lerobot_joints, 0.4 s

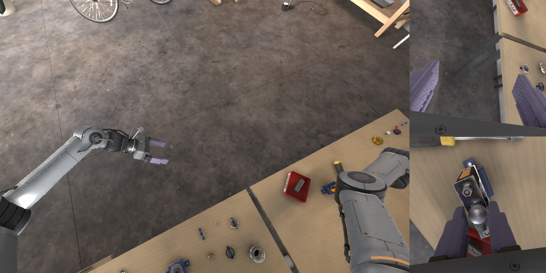R joints 44 25 84 43 72 -46 110, 300 -701 151, 0 0 -100, -98 -19 0, 28. L joints 42 50 -63 83 -57 24 -133, 462 171 261, -4 -80 -59, -89 -24 38, 94. Torso joints 712. Base. Camera 219 -2 971, 40 -2 -92, -4 -100 0
{"right_j1.pos": 44.0, "right_j2.pos": 25.5, "right_j3.pos": 84.3, "right_j4.pos": 43.5, "right_j5.pos": 72.4, "right_j6.pos": -46.0, "right_j7.pos": 109.5, "right_grip.pos": 29, "left_j1.pos": 42.2, "left_j2.pos": 49.8, "left_j3.pos": -62.7, "left_j4.pos": 83.1, "left_j5.pos": -56.6, "left_j6.pos": 24.1, "left_j7.pos": -132.9, "left_grip.pos": 100, "t1.pos": 711.8, "forward.pos": 0.0, "left.pos": 0.0, "turn_left.pos": 0.0}

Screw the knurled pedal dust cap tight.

{"right_j1.pos": 38.9, "right_j2.pos": 24.4, "right_j3.pos": 74.7, "right_j4.pos": 44.8, "right_j5.pos": 72.1, "right_j6.pos": -56.6, "right_j7.pos": 75.0, "right_grip.pos": 29, "left_j1.pos": 42.2, "left_j2.pos": 49.8, "left_j3.pos": -62.7, "left_j4.pos": 83.1, "left_j5.pos": -56.6, "left_j6.pos": 24.1, "left_j7.pos": -132.9, "left_grip.pos": 100, "t1.pos": 711.8, "forward.pos": 0.0, "left.pos": 0.0, "turn_left.pos": 0.0}
